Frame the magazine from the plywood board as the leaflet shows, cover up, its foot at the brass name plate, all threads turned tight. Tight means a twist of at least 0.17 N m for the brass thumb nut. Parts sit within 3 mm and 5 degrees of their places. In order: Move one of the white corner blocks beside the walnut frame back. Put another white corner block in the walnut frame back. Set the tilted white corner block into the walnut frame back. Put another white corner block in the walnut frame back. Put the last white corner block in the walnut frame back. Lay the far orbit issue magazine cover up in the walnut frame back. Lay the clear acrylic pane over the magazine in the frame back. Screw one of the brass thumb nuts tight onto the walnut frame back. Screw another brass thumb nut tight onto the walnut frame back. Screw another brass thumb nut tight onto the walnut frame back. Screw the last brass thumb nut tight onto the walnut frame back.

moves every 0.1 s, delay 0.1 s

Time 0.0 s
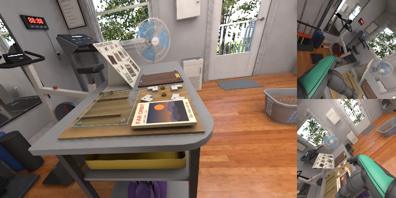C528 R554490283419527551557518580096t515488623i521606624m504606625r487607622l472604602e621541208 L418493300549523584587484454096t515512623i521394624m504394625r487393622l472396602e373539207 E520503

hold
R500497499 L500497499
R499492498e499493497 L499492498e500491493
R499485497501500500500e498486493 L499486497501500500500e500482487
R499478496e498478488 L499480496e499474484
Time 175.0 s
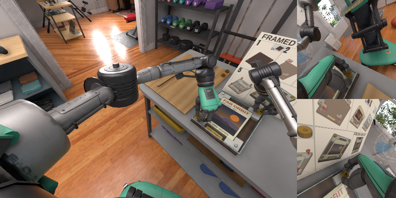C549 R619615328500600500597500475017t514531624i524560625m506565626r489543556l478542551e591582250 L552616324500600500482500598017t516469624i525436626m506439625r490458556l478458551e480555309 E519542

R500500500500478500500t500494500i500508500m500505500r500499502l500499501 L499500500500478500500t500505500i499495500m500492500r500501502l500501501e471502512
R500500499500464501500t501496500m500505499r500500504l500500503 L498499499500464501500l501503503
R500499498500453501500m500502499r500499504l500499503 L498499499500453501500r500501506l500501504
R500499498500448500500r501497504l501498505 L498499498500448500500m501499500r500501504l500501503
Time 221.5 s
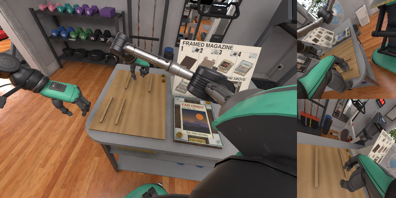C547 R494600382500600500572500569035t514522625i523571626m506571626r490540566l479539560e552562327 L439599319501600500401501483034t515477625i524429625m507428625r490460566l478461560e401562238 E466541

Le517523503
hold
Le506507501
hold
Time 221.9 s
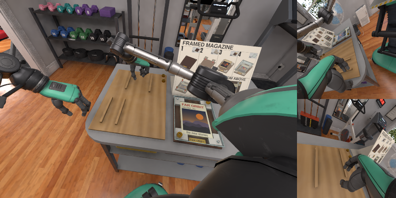C547 R494600382500600500572500569035t514522625i523571626m506571626r490540566l479539560e552562327 L439599319501600500401501483034t515477625i524429625m507428625r490460566l478461560e407571239 E466541

hold
hold
R504501503500499500500 L494497496502494502500
R508501506 L487494492503488503500
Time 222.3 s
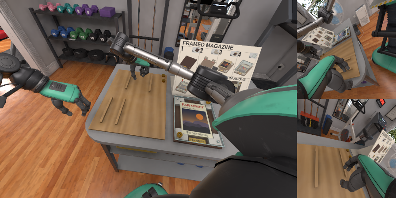C547 R495600382500600500572500569035t514522625i523571626m506571626r490540566l479539560e552562327 L439599319501600500402501483034t515477625i524429625m507428625r490460566l478461560e407571239 E466541

R510501509500498500500 L481492489505484504500
R511502509500498500500 L480492488505483503500
R513503511500497500500 L479493488505483503500
R514503512500497500500 L480493489505483503500
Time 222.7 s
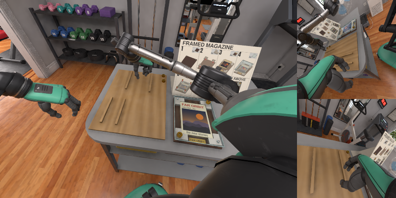C547 R499601386500600500570500571035t514522625i523571626m506571626r490540566l479539560e555562327 L431596315495600506408498461034t515477625i524429625m507428625r490460566l478461560e402573229 E466541

R514503513500497500500 L480493489506483503500
R515503513501497500500 L480492489506483503500
R515502513501497500500 L480492488506482503500
R515502513500497500500 L480493488506482502500
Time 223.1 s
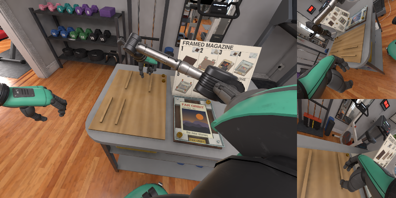C547 R505602391500600500567500574035t514522625i523571626m506571626r490540566l479539560e559561326 L423593311488599512421498439034t515477625i524429625m507428625r490460566l478461560e397574217 E466541

R514502513500497500500 L480494489507483502500
R514503513500497500500 L479493489507483502500
R515503513500497500500 L480492489507483501500
R515503512500497500500 L480493489508483501500
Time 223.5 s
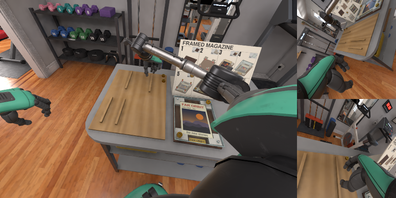C547 R511603397500600499564500577035t514522625i523571626m506571626r490540566l479539560e563561326 L414590307482597518439503421034t515477625i524429625m507428625r490460566l478461560e394574205 E466541

R514503512501497500500 L480493489508483501500
R514503513501497501500 L480493488508483501500
R514503513 L480493489508484500500
R515502513500497500500e507495500 L480493489509484500500
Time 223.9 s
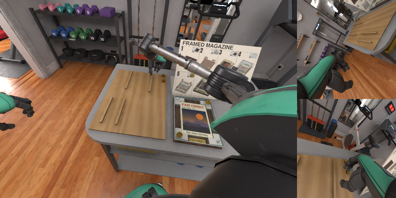C547 R516605402500600500560500580035t514522625i523571626m506571626r490540566l479539560e566560325 L405587302476594524459513410034t515477625i524429625m507428625r490460566l478461560e393573193 E466541

R515502513500497500500e507494500 L479493489509484500500
R515502513500497500500 L479493489509484500500
R515503512500497500500 L480493489509484499500
R514503513501497500500 L480493489510484499500
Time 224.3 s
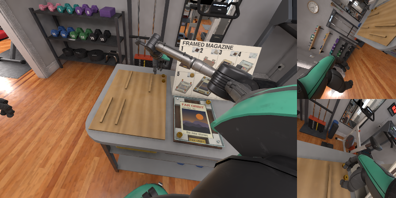C547 R522606408500600499557501582035t514522625i523571626m506571626r490540566l479539560e568558325 L396584298470591530481525405034t515477625i524429625m507428625r490460566l478461560e393571182 E466541

R514503513501497500500 L480493489510484499500
R514503513500497500500 L480493489510484499500
R514503512500497500500 L480493489511485499500
R514504512 L480493489511485498500e512509486
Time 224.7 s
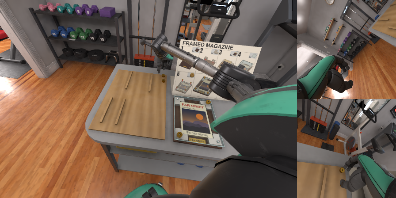C547 R528607413500600499554501584035t514522625i523571626m506571626r490540566l479539560e569558325 L388581294465586536503539408034t515477625i524429625m507428625r490460566l478461560e396571174 E466541

R513504511501498500500 L480493489511485498500e514513489
R511504510501498500500 L479493490511485498500
R509504508500498500500 L479493490511485498500
R507505506500498500500 L479493489512485497500
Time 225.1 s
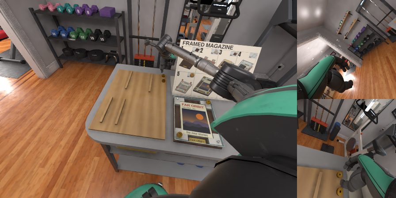C547 R533609418500600500551500586035t514522625i523571626m506571626r490540566l479539560e570558325 L379578290459581542523553419034t515477625i524429625m507428625r490460566l478461560e402576168 E466541

R505506504 L480493489511486497500
R503508502 L482494490511487497500
R501508501 L484494492509489498500
R500507500 L488496493507492499500
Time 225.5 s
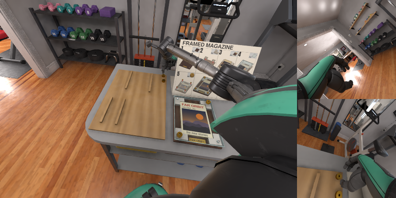C547 R535612419500600500550500587035t514522625i523571626m506571626r490540566l479539560e569558325 L371575285455576546540564434034t515477625i524429625m507428625r490460566l478461560e410585168 E466541

L493498496504495499500
hold
hold
hold
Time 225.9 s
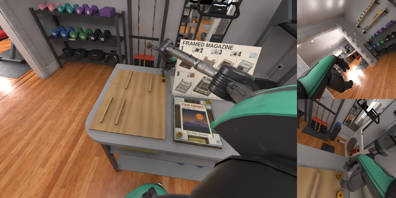C547 R535613419500600500550500587035t514522625i523571626m506571626r490540566l479539560e569559325 L368574284453574547544566440034t515477625i524429625m507428625r490460566l478461560e414589169 E466541

R498508500
R496516500
R496519500
R498516500
R500512499
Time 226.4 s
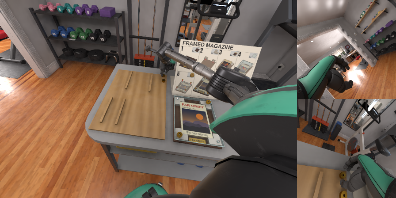C547 R534618419500600500550500587035t514522625i523571626m506571626r490540566l479539560e567561325 L368574284453574547544566440034t515477625i524429625m507428625r490460566l478461560e414589169 E466541

R500508499
R501504500
hold
Rt501501500
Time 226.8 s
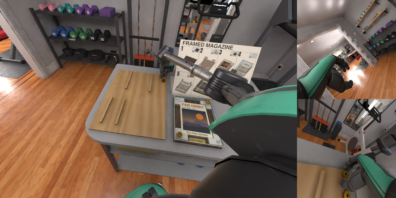C547 R534622419500600500550500587035t514522625i523571626m506571626r490540566l479539560e566562325 L368574284453574547544566440034t515477625i524429625m507428625r490460566l478461560e414589169 E466541

hold
Rt501504500i500496500m501497500
R501501500t501510500i500490500m500491500
R501500500t501512500i500494500m500492500
R502500501t500507499i500493499m500494499
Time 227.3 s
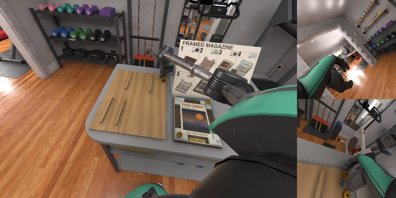C547 R534622419500600500550500587028t515524625i524567626m506567626r490540566l479539560e566562325 L368574284453574547544566440034t515477625i524429625m507428625r490460566l478461560e414589169 E466541

Rt500503499i500498499m500498499
Rt500507498i500496499m500496499r500500499l500500499
Rt501514496i499494498m500494498r500500497l500500497
Rt501517495i499492498m500492497l501500497
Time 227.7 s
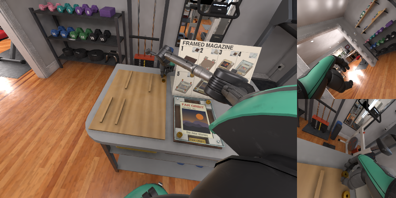C547 R534622419500600500550500587017t515530624i524561625m506563625r490540566l479539560e566562325 L368574284453574547544566440034t515477625i524429625m507428625r490460566l478461560e414589169 E466541

R500498500r500500497l501501497
R500490500t500510497i499495499m499493497r500500497l501501497
R500480500r500500497
R500472500r500500497l500500498
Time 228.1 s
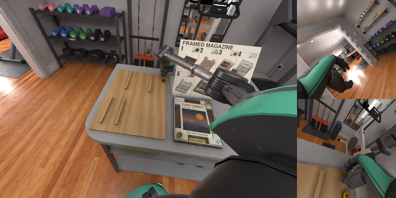C547 R534620419500600500550500587014t516532624i524560625m506563625r490540562l479540556e567562324 L368574284453574547544566440034t515477625i524429625m507428625r490460566l478461560e414589169 E466541

R499472499r500500497l500500498
R500482499e505491502
R500493500r500501498l500501498
hold
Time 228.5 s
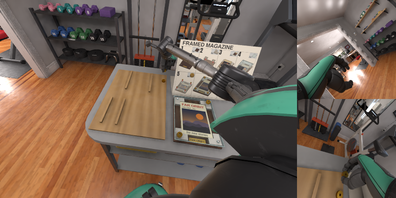C547 R534611419500600500550500587014t516532624i523560625m506562625r490540558l479540553e569558325 L368574284453574547544566440034t515477625i524429625m507428625r490460566l478461560e414589169 E466541

hold
Rr499501499l500501499
Re498507498
Re495514496
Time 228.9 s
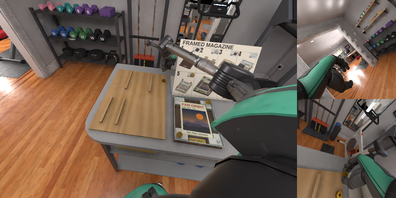C547 R534610419500600500550500587014t516532624i523560625m506562625r490541557l479541552e569558325 L369574284453574547544566440034t515477625i524429625m507428625r490460566l478461560e414589169 E466541

Rm500494498r500501499e493518495
Re491518495
Re491517494
Re489517494
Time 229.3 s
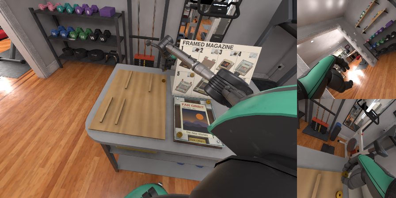C547 R534610419500600500550500587014t515532624i523560625m506562625r490542556l478542551e566564324 L369574284453574547544566440034t515477625i524429625m507428625r490460566l478461560e414589169 E466541

Re488517494
Re486517494
R499500500i499495498e484516494
R499500500e487512495
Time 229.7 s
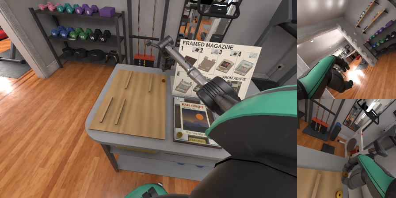C547 R534610419499600500550500587014t515532624i523560625m506562625r490543556l478542551e561571322 L369574284453574547544566440034t515477625i524429625m507428625r490460566l478461560e414589169 E466541

Re494506497
Rt500510497
hold
hold
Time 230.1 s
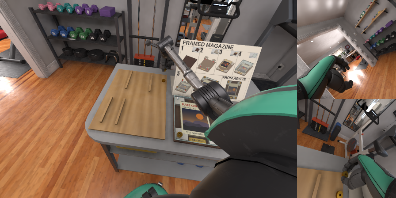C547 R534610419500600500550500587014t515532624i523559625m506562625r490543556l478542551e558574320 L369574284453574547544566440034t515477625i524429625m507428625r490460566l478461560e414589169 E466541

R495494492503495501500
R490488484507490502500
R487484477509487502500t500511497
R485482475510486502500t500513496i499494498m500493497
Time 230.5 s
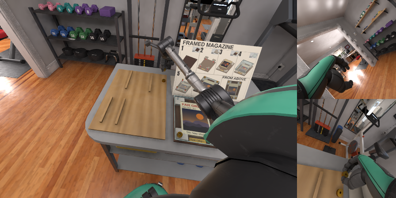C547 R532607415498600506542495591014t515532624i523559625m506562625r490543556l478542551e566578316 L369574284453574547544566440034t515477625i524429625m507428625r490460566l478461560e414589169 E466541

R484482475510485503500t500515496i499493498m500492497
R483482475510485502500t501515495m500491496
R484481475510485501500
R484482474511485501500
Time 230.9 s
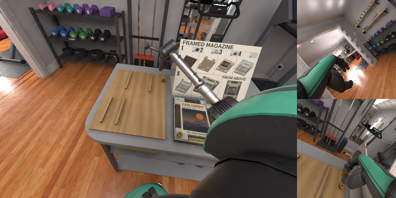C547 R526601407493598518526484595014t515532624i523559625m506562625r490543556l478542551e574581310 L369574284453574547544566440034t515477625i524429625m507428625r490460566l478461560e414589169 E466541

R484482474511485501500
R484482475511486500500
R484482475511486500500
R484483475511486499500
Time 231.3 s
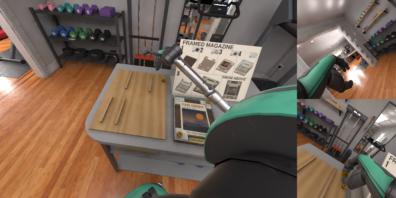C547 R519593397488594532506468595013t515532624i523559625m506562625r490543556l478542551e584582303 L369574284453574547544566440034t515477625i524429625m507428625r490460566l478461560e414589169 E466541

R484483475511486498500t501513496m500492497
R484483476512487498500t501511497i499495498m500493497
R484483476512487498500t501513496i499494498m500492497
R484483475512487497500t501512497i499495498m500493497e515494489
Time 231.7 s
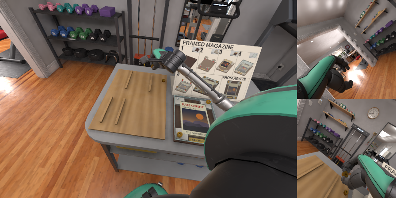C547 R512586387483588545487453587014t515532624i523559625m506562625r490543556l478542551e591582297 L369574284453574547544566440034t515477625i524429625m507428625r490460566l478461560e414589169 E466541

R484483475513488496500t500511497e514493490
R484483475513488496500t500510497i499496498m500494497
R485484477512489496500m500494498
R487486479511490497500t501512497
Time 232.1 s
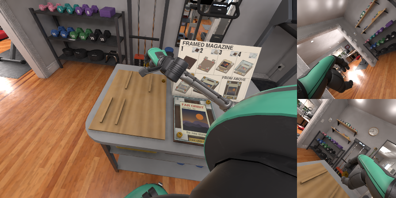C547 R505579377478580557470439574014t515531624i523559624m506562625r490543556l478542551e596580293 L368574284453574547544566440034t515477625i524429625m507428625r490460566l478461560e414589169 E466541

R491491487507494498500t501511497
Rt501512497
Rt501511497
hold
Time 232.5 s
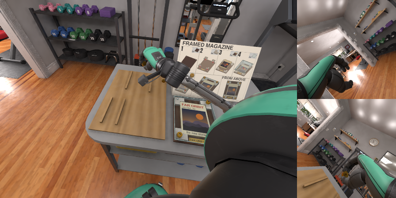C547 R502575372475574563462433564014t515532624i523559624m506562625r490543556l478542551e597579291 L368575284453574547544566440034t515477625i524429625m507428625r490460566l478461560e414589169 E466541

hold
hold
B500500498
B500501493
B500503486
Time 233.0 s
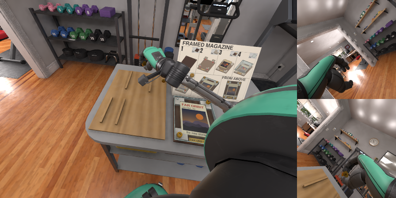C547 R502575372475574562462433564014t515532624i523559624m506562625r490543556l478542551e597579291 L368575284453574547544566440034t515477625i524429625m507428625r490460566l478461560e414589169 E466541

B500504478
B501505470
B501506462
B501507455
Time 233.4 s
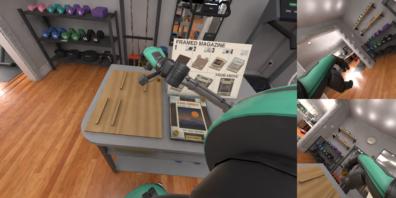C547 R502575372475574562462433564014t515532624i523559624m506562625r490543556l478542551e597579292 L368575284453574547544566440034t515477625i524429625m507428625r490460566l478461560e414589169 E466541

B501508448
B501509441
B501510435
B501511430
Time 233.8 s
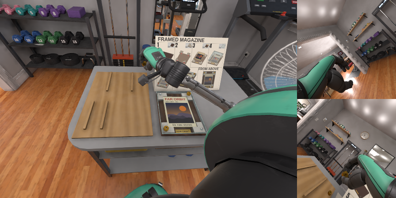C547 R502575372475574562462433564014t515532624i523559624m506562625r490543556l478542551e597579291 L368574284453574547544566440034t515477625i524429625m507428625r490460566l478461560e414589169 E466541

B501512425
B501512421
B502512418
B502513415
